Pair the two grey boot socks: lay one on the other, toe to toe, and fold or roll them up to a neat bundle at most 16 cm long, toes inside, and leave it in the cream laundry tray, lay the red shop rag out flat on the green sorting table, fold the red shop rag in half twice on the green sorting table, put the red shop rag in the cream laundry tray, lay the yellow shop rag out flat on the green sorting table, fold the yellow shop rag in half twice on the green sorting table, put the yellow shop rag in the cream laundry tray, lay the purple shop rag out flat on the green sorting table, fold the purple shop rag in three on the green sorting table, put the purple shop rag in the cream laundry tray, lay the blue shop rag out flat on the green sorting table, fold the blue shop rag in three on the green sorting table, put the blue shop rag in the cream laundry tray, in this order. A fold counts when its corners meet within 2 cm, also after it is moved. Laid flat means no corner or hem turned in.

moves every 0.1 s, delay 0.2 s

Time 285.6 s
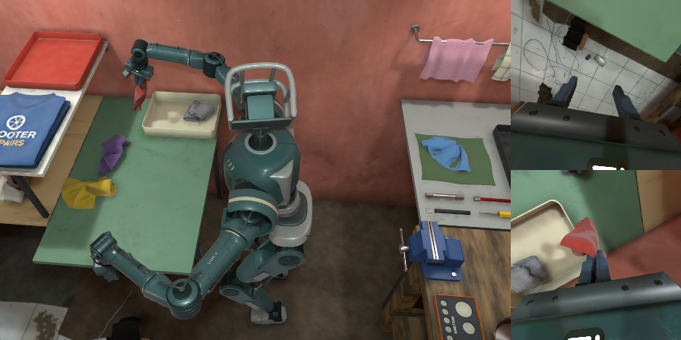C552 R367818622473596509407472525005e455775603 L389833402500600500600500509066e452773361

R490518504504489502500
R496519504503494501500e500506500
R499521502501497500500e501506500
R500522501e501508500
R500515500e501506500
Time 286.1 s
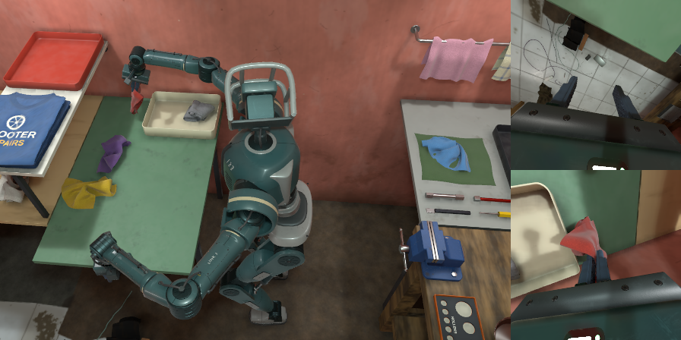C552 R361827624469594511405469504005e451778600 L388832402500600500600500509066e452772361

hold
hold
hold
hold
hold
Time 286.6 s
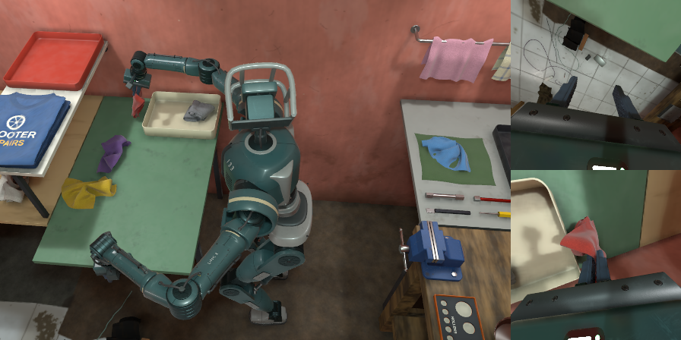C552 R361832624469595510405469504005e451780600 L388833402500600500600500509066e452773361

hold
hold
R508500500500499501500
R515501499
R519502500500500502500
R517503499
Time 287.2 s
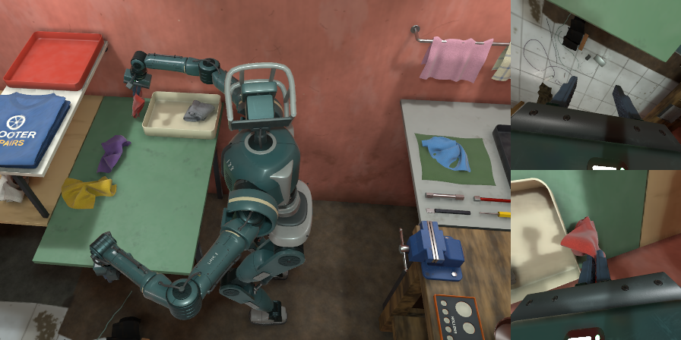C552 R362832624469594510405468503005e452780601 L388833402500600500600500509066e452773361

R516504499500500501500
R515504499500499501500
R515506499500499502500
R514508499
R514511499500500501500
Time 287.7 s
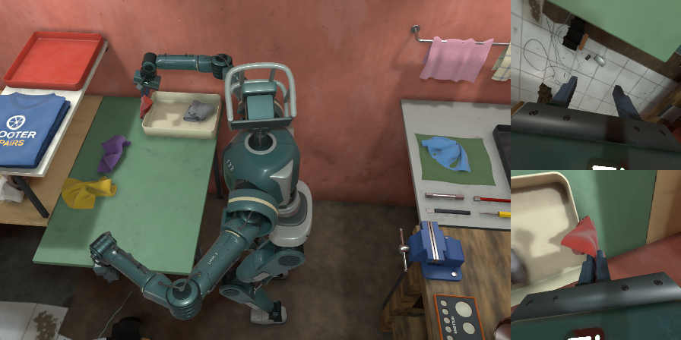C552 R371833624466594511406466503005e464781609 L388833402500600500600500509066e452773361

R512512499500500501500
R512513500
R512514500500499501500
R512514499
R511514499
